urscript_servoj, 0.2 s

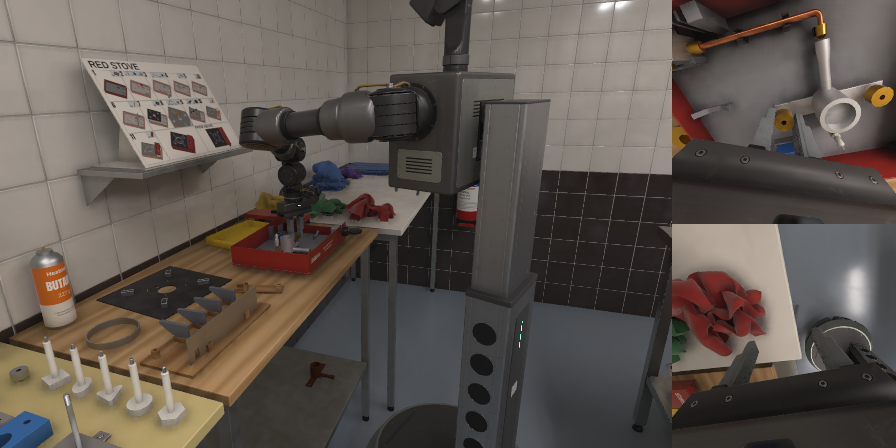R joints 101 59 -119 132 -72 -18 51, 403 -381 133, 16 -7 -98, -93 -34 -13, 76. L joints 85 13 -109 84 -70 -2 155, 535 118 56, 0 0 -100, 12 99 0, 25. Torso joints 858. Camera -444 1059 513, 62 -73 -30, -77 -64 -2
servoj([1.7645, 1.0345, -2.0702, 2.3038, -1.2616, -0.3194, 0.8827]) # right
rq_move(79) # right
servoj([1.4919, 0.2301, -1.9009, 1.4730, -1.2153, -0.0383, 2.7009]) # left
rq_move(197) # left
set_torso([0.858])

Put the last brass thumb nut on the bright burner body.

servoj([1.7650, 1.0359, -2.0703, 2.3059, -1.2619, -0.3203, 0.8833]) # right
servoj([1.4884, 0.2343, -1.9003, 1.4854, -1.2141, -0.0448, 2.7077]) # left
rq_move(255) # left
